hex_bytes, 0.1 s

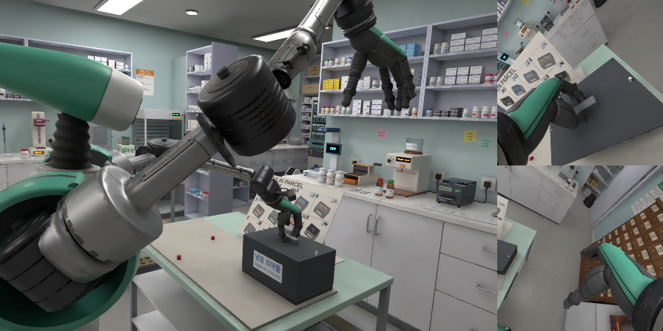R 237 -33 669, 0 100 0, 93 0 38, 96, tips 15 -12 123, 21 106 124, 4 106 125, -13 107 122, -28 104 102. L 138 370 1002, 0 100 4, -79 3 -61, 21, tips 15 -30 124, 23 -66 125, 7 -66 126, -10 -41 59, -21 -40 54. Base. Camera 523, 1 15 99, 100 -4 0

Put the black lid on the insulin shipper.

800800800800800800000800800800800800800800800800800800800800800800800800800800800800B8B7FF819808800800800800800800800800800800800800800800800
